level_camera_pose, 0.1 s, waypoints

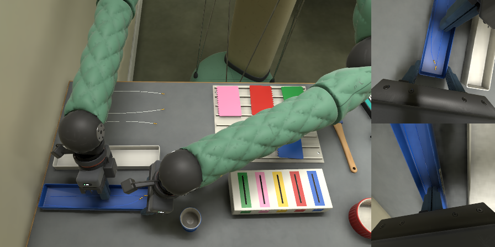R -197 716 207, 6 94 -35, 2 35 94, 1. L -92 722 198, -42 91 1, 1 0 100, 60. Camera 1590, 1 87 50, 100 -1 0
R451679302506594465502535594001 L477680299458591501501500600060

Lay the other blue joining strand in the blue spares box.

R451679302505594466504534594011 L477680299458591500501500600057
